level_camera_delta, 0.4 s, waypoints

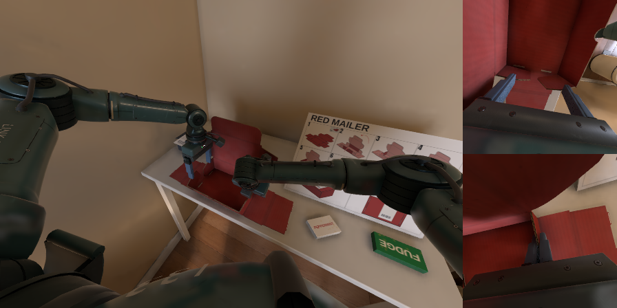R 83 475 351, 21 90 39, 87 0 -49, 2. L -119 425 421, -3 100 -6, -50 -7 -87, 94. Base. Camera 508, 0 65 76, 100 0 0

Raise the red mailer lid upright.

R500505500499500500524 L499514499500499500501
